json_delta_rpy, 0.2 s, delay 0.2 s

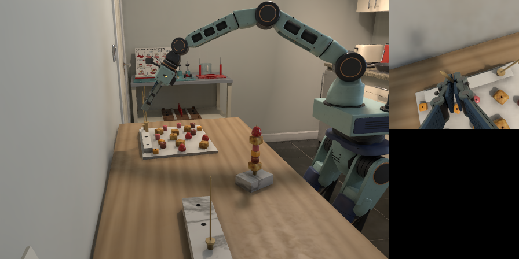R 792 -195 175, 53 -1 -85, -2 -100 0, 3. Base. Camera 794 1160 504, -14 -94 -31, -99 15 -1

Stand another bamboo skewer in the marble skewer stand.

{"arm": {"position": {"x": -9.8, "y": 53.8, "z": -0.5}, "grip": 0.00}}
